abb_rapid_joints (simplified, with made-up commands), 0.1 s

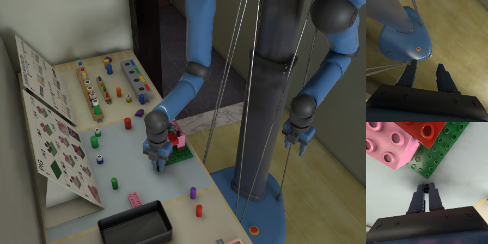R joints -9 -9 103 0 -94 -6, 376 -170 23, 0 0 -100, -25 97 0, 14. L joints -2 -56 141 0 -96 -3, 73 217 108, -19 1 -98, 9 100 -1, 46. Torso joints 720. Base. Camera 1059 440 1056, -60 -44 -67, -59 81 0
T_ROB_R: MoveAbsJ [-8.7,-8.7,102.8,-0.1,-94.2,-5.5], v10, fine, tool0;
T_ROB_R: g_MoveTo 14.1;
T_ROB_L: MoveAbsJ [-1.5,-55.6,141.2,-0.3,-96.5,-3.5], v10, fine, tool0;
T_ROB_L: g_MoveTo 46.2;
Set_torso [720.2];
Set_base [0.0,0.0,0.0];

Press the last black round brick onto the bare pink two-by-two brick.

T_ROB_R: MoveAbsJ [-8.7,-8.8,102.3,0.0,-93.6,-5.5], v20, fine, tool0;
T_ROB_R: g_MoveTo 0.0;
T_ROB_L: MoveAbsJ [-1.8,-55.5,141.3,-0.3,-96.7,-3.2], v20, fine, tool0;
Set_base [0.0,0.1,0.0];
